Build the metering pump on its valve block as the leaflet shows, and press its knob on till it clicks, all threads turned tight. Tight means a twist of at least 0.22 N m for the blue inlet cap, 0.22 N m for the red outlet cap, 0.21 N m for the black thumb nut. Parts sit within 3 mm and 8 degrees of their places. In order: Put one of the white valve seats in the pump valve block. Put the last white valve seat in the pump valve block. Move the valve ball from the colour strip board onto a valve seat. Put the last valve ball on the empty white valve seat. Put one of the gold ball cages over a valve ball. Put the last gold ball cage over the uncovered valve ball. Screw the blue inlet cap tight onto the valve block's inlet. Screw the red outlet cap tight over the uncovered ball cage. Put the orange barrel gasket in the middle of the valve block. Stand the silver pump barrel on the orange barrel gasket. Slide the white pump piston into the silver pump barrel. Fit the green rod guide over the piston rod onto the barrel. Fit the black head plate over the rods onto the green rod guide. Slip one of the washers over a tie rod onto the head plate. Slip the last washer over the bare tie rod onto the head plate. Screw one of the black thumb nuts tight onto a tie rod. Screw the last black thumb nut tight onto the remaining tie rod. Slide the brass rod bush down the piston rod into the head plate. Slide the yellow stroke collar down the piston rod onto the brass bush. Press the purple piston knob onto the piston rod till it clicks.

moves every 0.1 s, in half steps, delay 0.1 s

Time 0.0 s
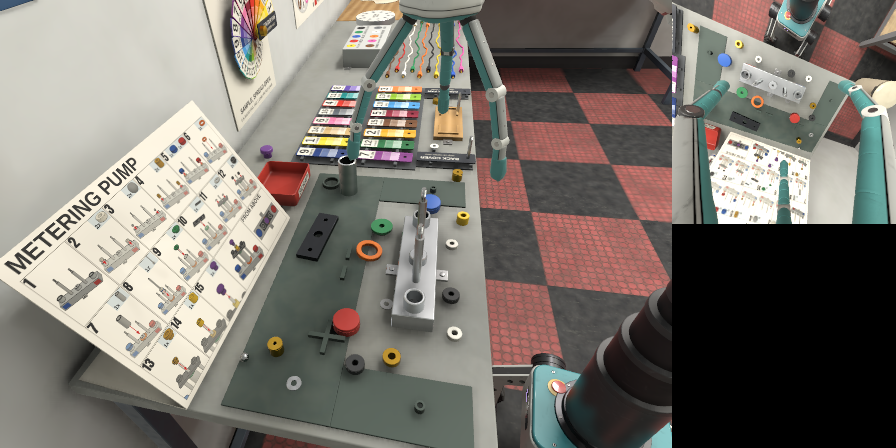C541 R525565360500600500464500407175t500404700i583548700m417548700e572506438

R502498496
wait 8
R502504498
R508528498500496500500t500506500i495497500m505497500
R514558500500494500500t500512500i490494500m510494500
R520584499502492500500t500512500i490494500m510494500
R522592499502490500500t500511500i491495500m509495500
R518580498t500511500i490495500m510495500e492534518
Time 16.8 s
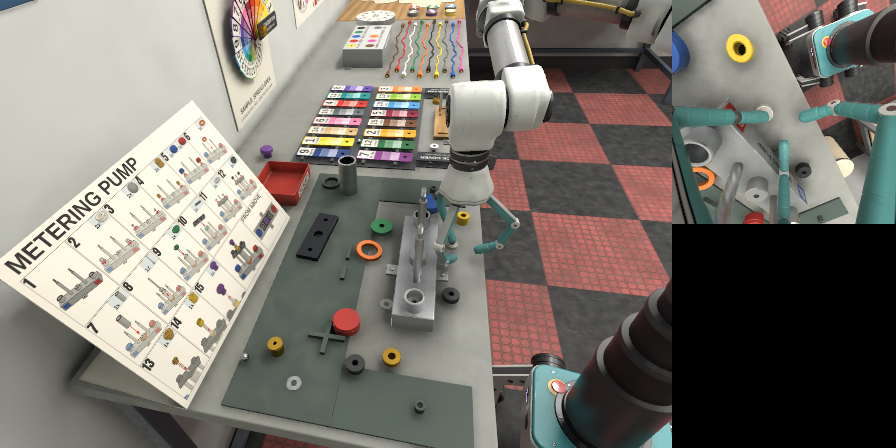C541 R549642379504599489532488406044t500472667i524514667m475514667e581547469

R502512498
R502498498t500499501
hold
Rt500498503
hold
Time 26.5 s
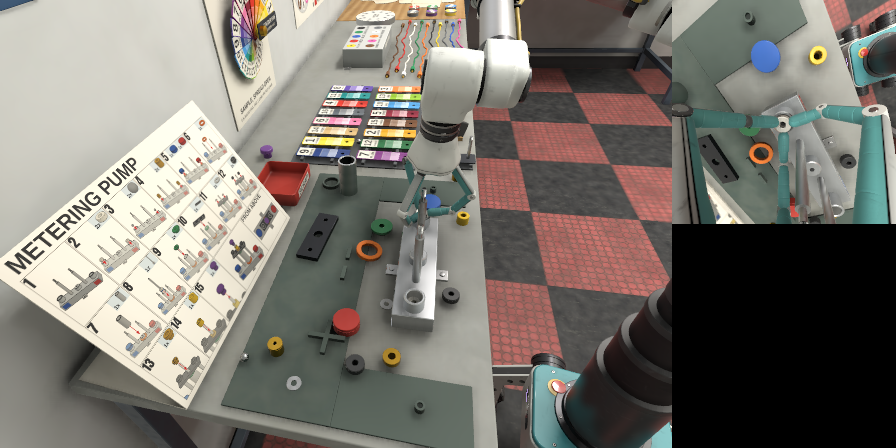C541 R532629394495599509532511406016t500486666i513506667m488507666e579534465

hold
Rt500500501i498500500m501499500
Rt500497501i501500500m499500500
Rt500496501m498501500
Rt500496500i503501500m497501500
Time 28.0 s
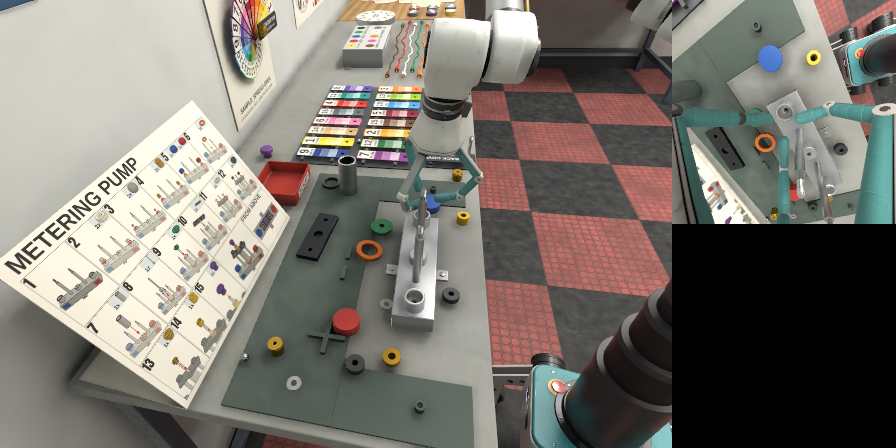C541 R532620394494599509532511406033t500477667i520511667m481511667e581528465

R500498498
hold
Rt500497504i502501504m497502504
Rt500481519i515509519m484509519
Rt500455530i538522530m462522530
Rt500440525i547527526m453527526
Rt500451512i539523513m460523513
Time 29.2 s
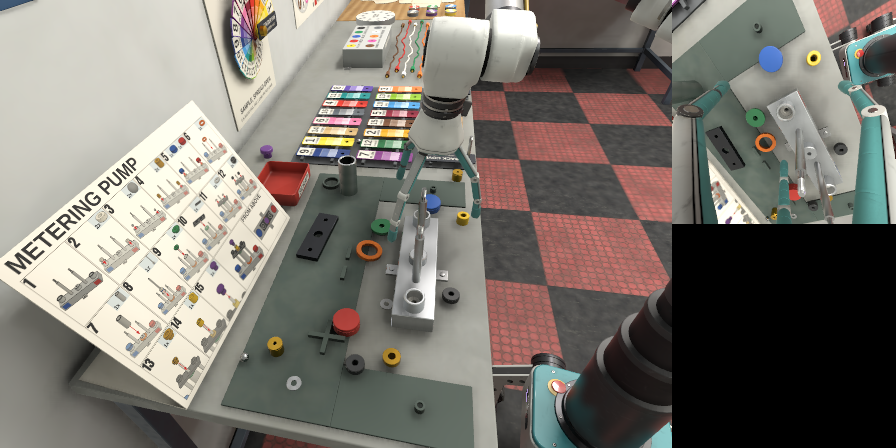C541 R532620394495599509532511406175t500404699i583548700m417548699e581528465

R495474526506488504500t500513500i490494500m510494500
R488470556510478506500t500512500i490494500m510494500
R478480589514470510500t500511500i491495500m510494500
R471496615518466512500t500512500i491495500m510494500e562508556
R468508631520462513500t500512500i491495500m510494500e570514560
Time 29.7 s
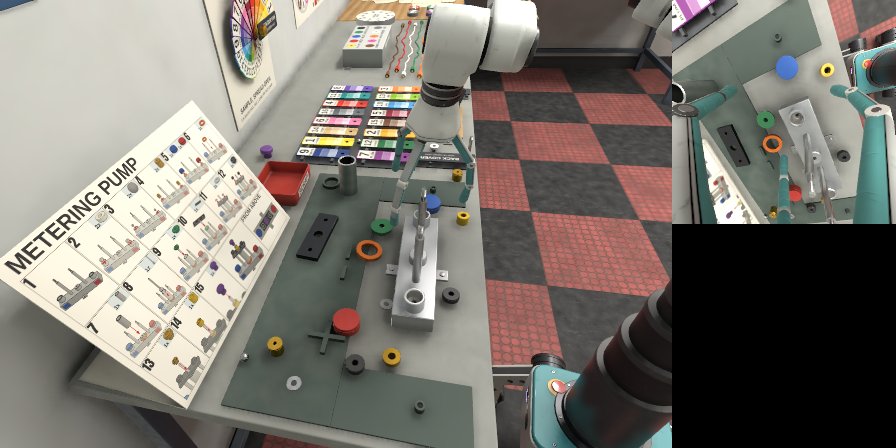C541 R529616404490598514544517412148t500420700i570541700m431540700e588527471

R468510635520462513500t500512500i491495500m510494500
R468512635520462513500t500512500i491494500m510494500
R468514635520462513500t500512500i491494500m510494500
R466514635522462515500t500512500i490494500m510494500
R466514635522462515500t500512500i490495500m510494500e581528548
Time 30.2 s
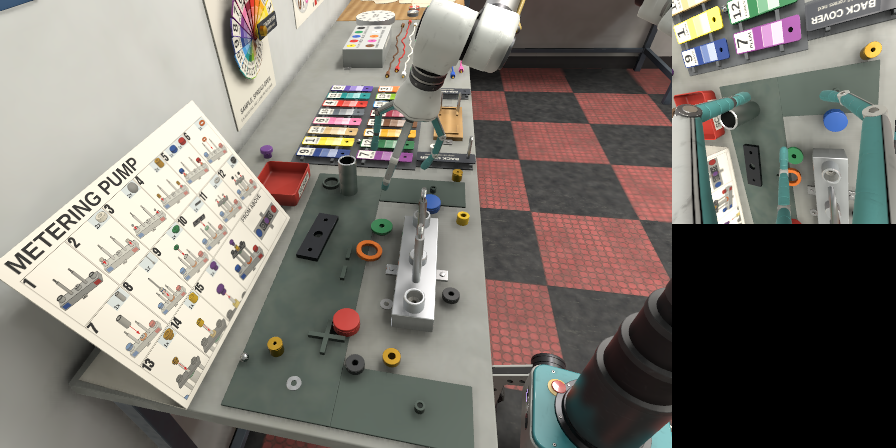C541 R522618430477595521561531427114t500439699i557532700m446531700e600531480

R466512635520466513500t500512500i490495500m510494500
R466512635514474512500t500512500i490494500m511494500
R466512637508484508500t500512500i490494500m511494500
R464514637504492504500t500512500i490494500m511494500
R462512637t500512500i490494500m511494500
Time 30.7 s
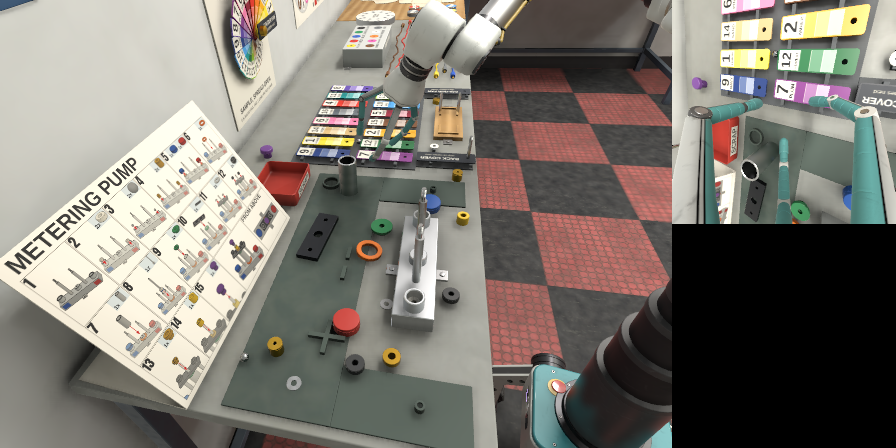C541 R513621459464590526572544447076t500458699i541524700m462522700e615536488

R463510627t500512500i489494500m511494500e516512510
R467508615t500512500i489494500m511494500e512506504
R474510585t500512500i489494500m511494500e502510502
R481518547t500505500i489494500m505497500e494514500
R488522514t500504500i495497500m505497500e488512498
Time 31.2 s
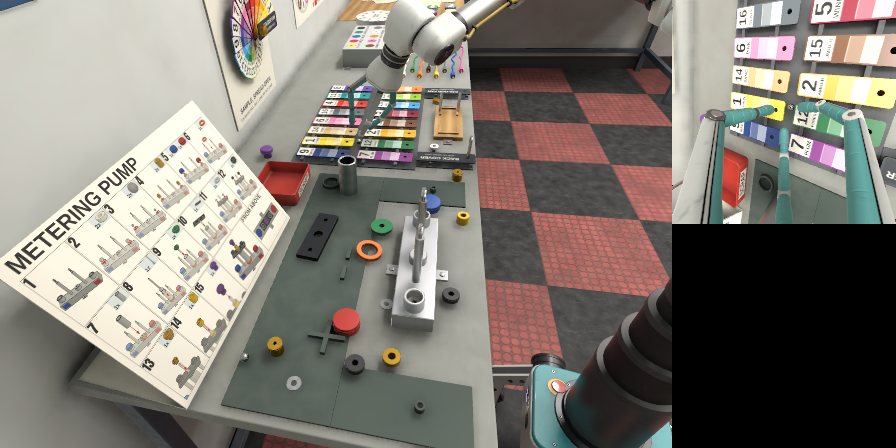C541 R506624485464589526573545448037t500478700i525514700m479512700e619539490

R492520496t500501500i495497500
R496512494t500505499i496497499m505497499
Rt500510497i488493496m512493496
Rt500499500i499499500m500499500
Rt500496501m497502501
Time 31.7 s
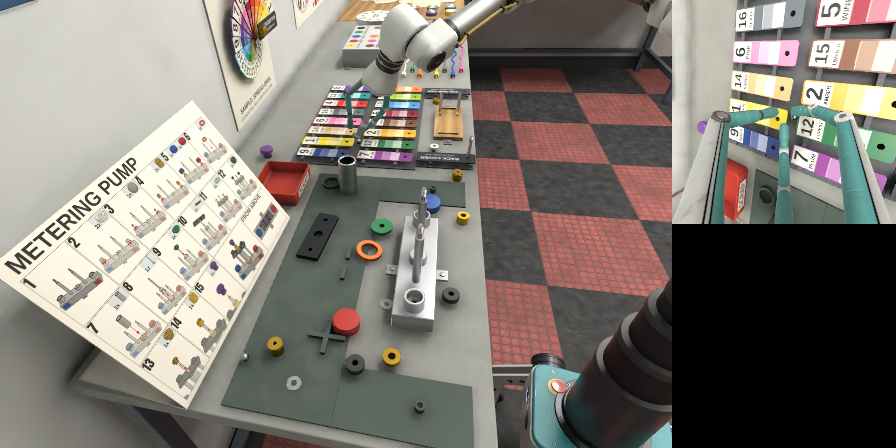C541 R504628487463589526573545448011t500488698i511506698m490506697e617540490

Ri505503502
hold
R502498498
R504508500502496504500
R506520500504490506500
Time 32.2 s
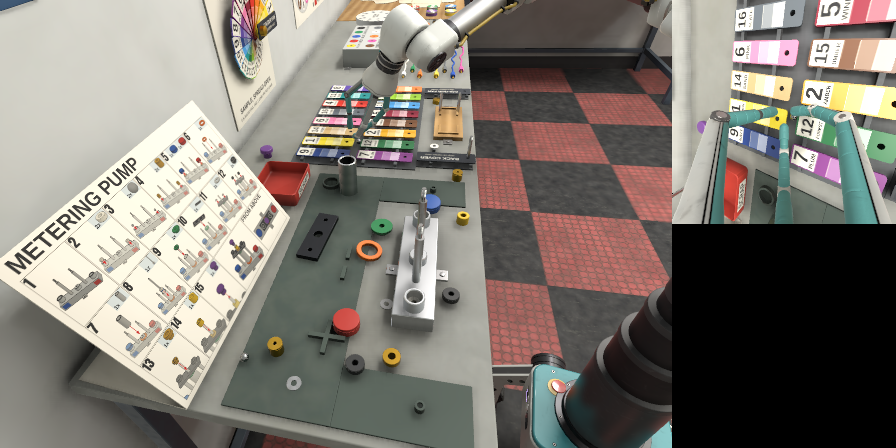C541 R504628487463589526573545448023t500482699i516509700m485509699e617540490

R506528500504490506500
R504526498
R502520496502498502500
R502514496
R502508498
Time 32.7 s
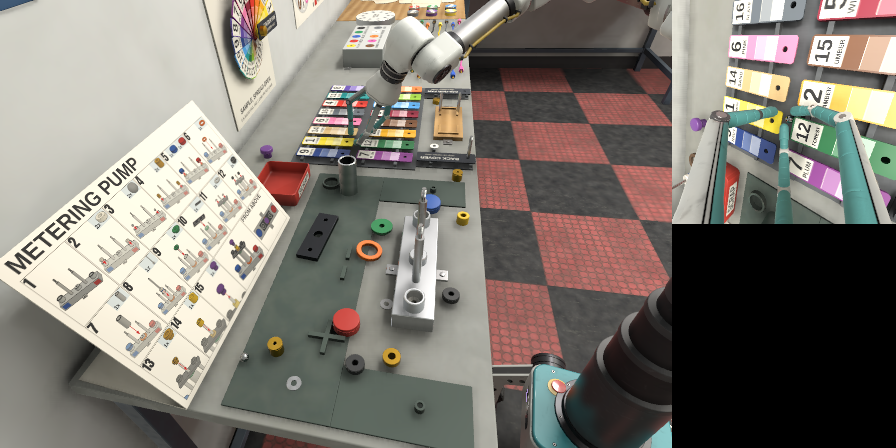C541 R504634487459588526574548452023t500482699i516509700m485509699e619544491

R502504498
R500500498
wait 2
Rt500504500i496498500m503498500
hold
Rt500504500i496498500m504498500
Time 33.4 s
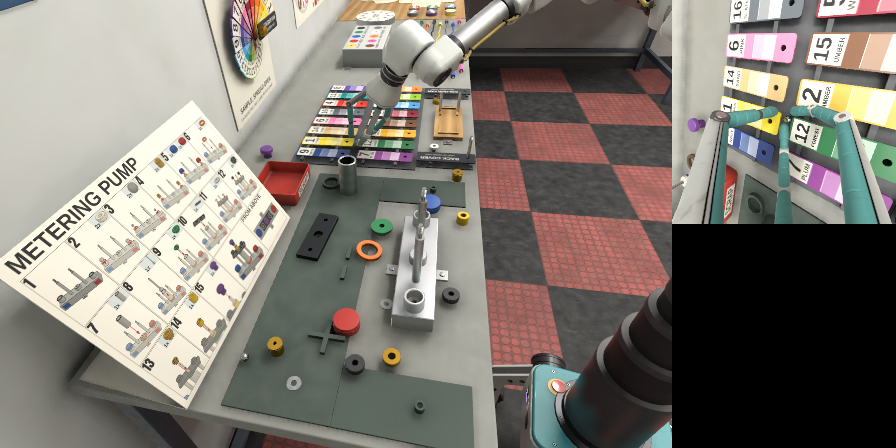C541 R504634487459587527573548453019t500484699i514508699m486508699e619544491

Rt500502499i496498499m503498499
Rt500506498i492496497m508496497
Rt500507497i490495496m510495496
Rt500506498i490495496
Rm509496497
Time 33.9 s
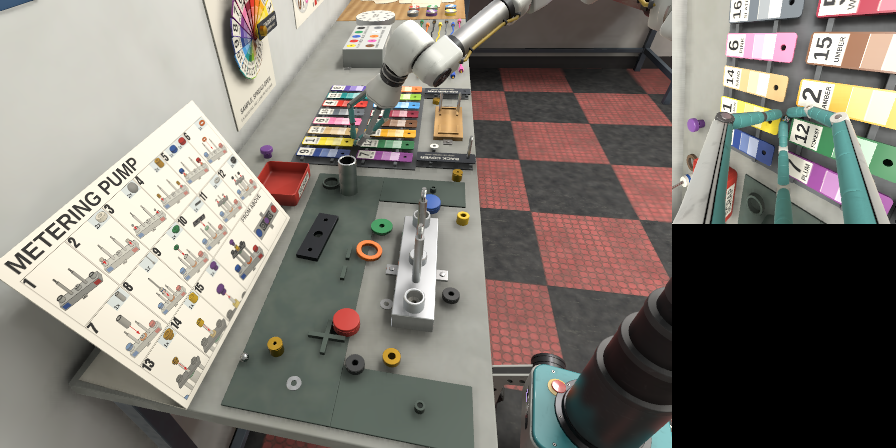C541 R504634487459587527573548453009t500492697i511504699m489505698e619544491

hold
Rt500501500m510497497
hold
hold
R504480486498504498500i490498497
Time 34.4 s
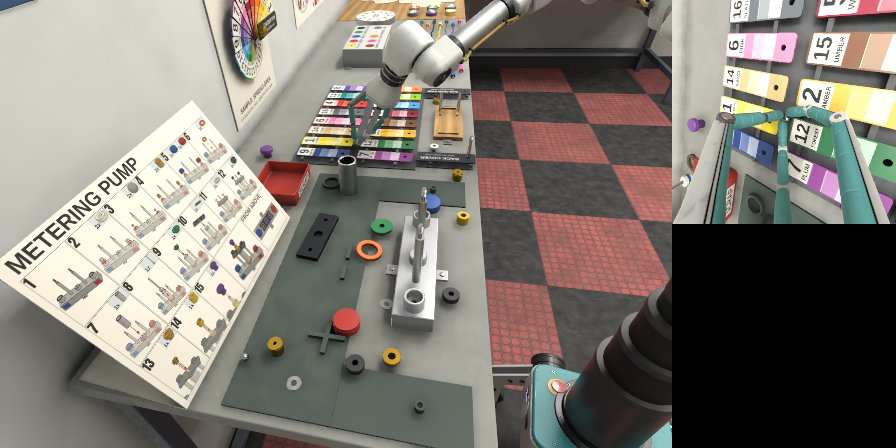C541 R504634487459587527573548453008t500492697i511503698m489504698e619544491

R509464470494508496500
R516454438490514492500
R528460407488518488500m509498497
R533468381486522486500e466472485
R538474367486524484500e459472481
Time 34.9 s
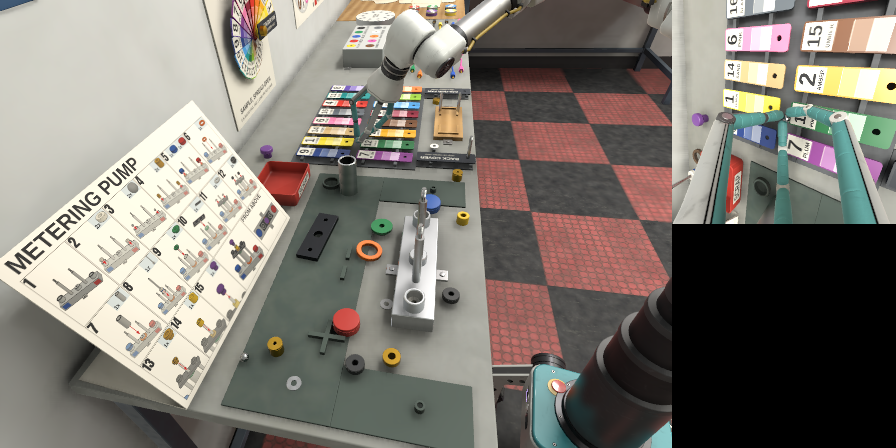C541 R507628477465590524571543444008t500492697i511503698m489504698e616540489

R540476361484526484500e451470477
R540478359484526484500e451474475
R540478359482524484500e449472471
R540480359482524484500
R540476361484524484500
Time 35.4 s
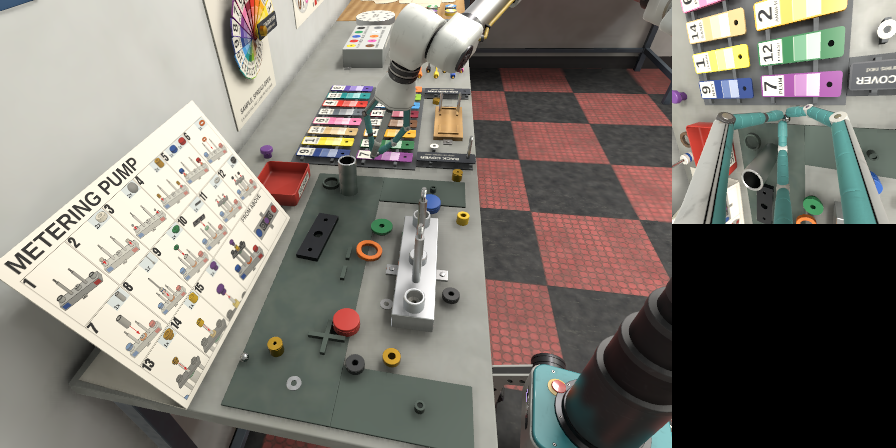C541 R516625449478596519563528428008t500492697i511503698m489504698e606534484

R542478361484526484500t500502499
R542478359484526484500
R540480361482526484500e445478459
R540480361482524484500m510498497
R540480365482524484500
